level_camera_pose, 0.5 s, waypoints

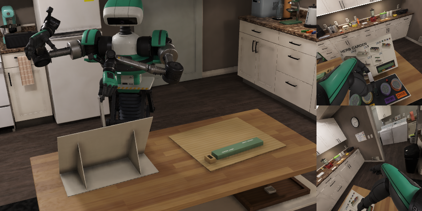R -539 442 1703, 42 53 -74, -88 2 -48, 96, tips 15 -12 123, 21 106 124, 4 106 125, -13 107 122, -28 104 102. L -307 699 1751, -38 91 -18, -39 1 92, 14, tips 16 -26 124, 15 -64 125, 7 -45 62, -10 -43 56, -22 -42 51. Base. Camera 983, -2 39 92, 100 4 0
R365611676542553426412502452096t500500500i500500500m500500500r500500500l500500500 L423675688462591482461501592014t500500500i500500500m500500500r500500500l500500500 B500500500

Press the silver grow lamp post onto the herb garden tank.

L423678688462591483461501592000t503471490i505528488
